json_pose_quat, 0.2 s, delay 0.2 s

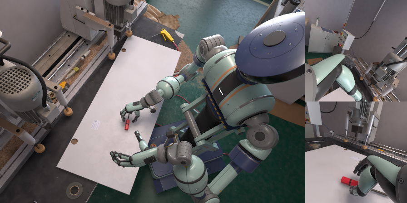R 470 -143 61, 28 33 -90, 89 -44 11, 39, tips 15 21 124, 23 75 125, 6 75 125, -10 41 65. L 565 93 440, 37 -78 -50, -89 -45 4, 96, tips 15 12 123, 21 -106 124, 4 -106 125, -13 -107 122. Camera 642 314 1238, -26 -40 -88, -94 32 13
{"right": {"position": [0.470, -0.143, 0.061], "rotation": [0.068, -0.822, -0.525, -0.211], "gripper": 0.039, "thumb": [0.015, 0.021, 0.124], "index": [0.023, 0.075, 0.125], "middle": [0.006, 0.075, 0.125], "ring": [-0.010, 0.041, 0.065]}, "left": {"position": [0.565, 0.093, 0.440], "rotation": [0.276, 0.742, -0.449, 0.415], "gripper": 0.096, "thumb": [0.015, 0.012, 0.123], "index": [0.021, -0.106, 0.124], "middle": [0.004, -0.106, 0.125], "ring": [-0.013, -0.107, 0.122]}}

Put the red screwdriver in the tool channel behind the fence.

{"right": {"position": [0.478, -0.136, 0.036], "rotation": [0.068, -0.822, -0.524, -0.212], "gripper": 0.044, "thumb": [0.015, 0.018, 0.124], "index": [0.023, 0.076, 0.125], "middle": [0.006, 0.076, 0.125], "ring": [-0.010, 0.040, 0.066]}}
